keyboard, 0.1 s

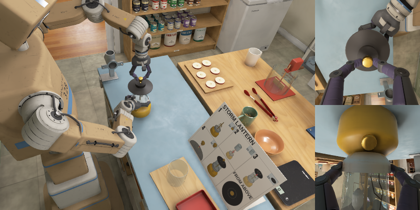R -29 969 905, 30 53 79, -93 0 36, 93, tips 0 -57 147, 0 53 146. L -26 809 909, 0 100 0, -97 0 -26, 18, tips 0 18 144, 0 -16 145. Base. Camera 1059, 6 74 67, 100 -8 0

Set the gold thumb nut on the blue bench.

R> x14 thumb 0 -7 -1 index 0 10 1 L> a2 r8 w1 e1 x16
